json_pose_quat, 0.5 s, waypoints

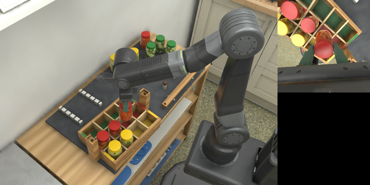R 462 86 197, 1 0 -100, 48 -88 0, 47. Base. Camera 158 679 1056, 25 -59 -77, -91 -42 3
{"arm": {"position": [0.462, 0.086, 0.197], "rotation": [0.001, 0.969, 0.248, 0.003], "gripper": 0.047}, "base": [0.000, 0.000, 0.000]}

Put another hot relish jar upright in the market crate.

{"arm": {"position": [0.462, 0.085, 0.171], "rotation": [0.001, 0.969, 0.248, 0.002], "gripper": 0.038}}
